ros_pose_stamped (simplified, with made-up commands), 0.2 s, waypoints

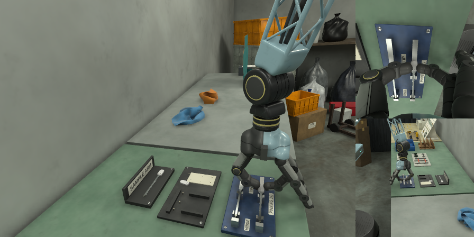R 571 -101 30, 0 0 -100, -99 -14 0, 7, tips 0 -17 159, 30 99 175, 0 13 160, -30 105 172. Camera 494 440 440, 47 -81 -36, -88 -48 -8
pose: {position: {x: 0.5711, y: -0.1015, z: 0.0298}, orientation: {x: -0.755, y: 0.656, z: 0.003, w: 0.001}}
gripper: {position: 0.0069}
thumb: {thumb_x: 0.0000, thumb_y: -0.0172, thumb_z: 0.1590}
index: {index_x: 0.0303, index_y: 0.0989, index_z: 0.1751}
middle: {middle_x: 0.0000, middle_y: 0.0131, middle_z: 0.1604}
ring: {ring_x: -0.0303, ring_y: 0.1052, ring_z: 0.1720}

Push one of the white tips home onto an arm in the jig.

pose: {position: {x: 0.5702, y: -0.0949, z: 0.0297}, orientation: {x: -0.755, y: 0.655, z: 0.004, w: 0.001}}
gripper: {position: 0.0000}
thumb: {thumb_x: 0.0000, thumb_y: 0.0018, thumb_z: 0.1466}
index: {index_x: 0.0303, index_y: 0.0988, index_z: 0.1752}
middle: {middle_x: 0.0000, middle_y: -0.0147, middle_z: 0.1413}
ring: {ring_x: -0.0303, ring_y: 0.1056, ring_z: 0.1718}
